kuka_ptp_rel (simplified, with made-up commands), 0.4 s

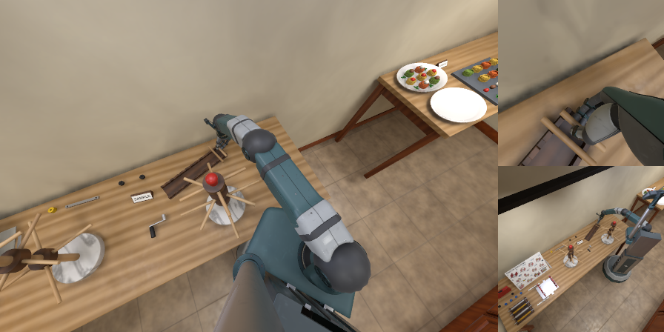R joints -58 78 52 44 80, 381 588 888, -52 29 -81, 78 -24 -58, 7, tips 15 37 124, 24 59 125, 7 58 125. Torso joints 807. Base. Camera -5 201 1736, 38 19 -90, 45 -89 0

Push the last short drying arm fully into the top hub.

PTP_REL {A1 -1.70, A2 -17.45, A3 22.05, A4 -4.33, A5 7.04}
GRIP(0.0)
